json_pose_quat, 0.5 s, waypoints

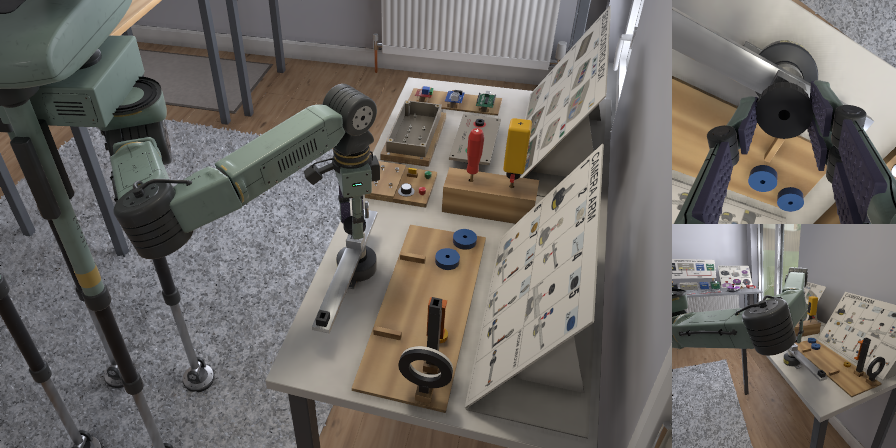R 661 -84 122, 0 0 -100, -33 95 0, 40. Base. Camera 810 -1052 975, -14 74 -66, 99 14 -5
{"arm": {"position": [0.661, -0.084, 0.122], "rotation": [0.001, -0.165, 0.986, -0.002], "gripper": 0.040}, "base": [0.000, 0.000, 0.000]}

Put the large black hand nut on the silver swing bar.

{"arm": {"position": [0.661, -0.084, 0.111], "gripper": 0.029}}
